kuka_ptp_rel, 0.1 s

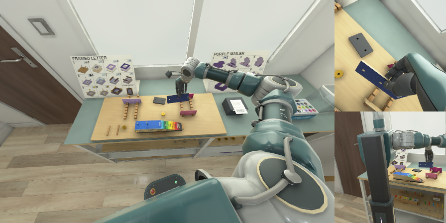R joints 70 57 -80 93 67 -68 45, 564 -253 932, -30 7 -95, 95 -9 -31, 0, tips 16 41 125, 21 55 126, 4 54 125, -12 53 122, -27 51 109. Torso joints 756. Base. Head -18 56. Camera 121 -27 1466, 53 -17 -83, -31 -95 0

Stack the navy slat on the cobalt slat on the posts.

PTP_REL {A1 0.48, A2 -3.47, A3 -0.09, A4 -2.88, A5 4.25, A6 -3.96, A7 0.13}
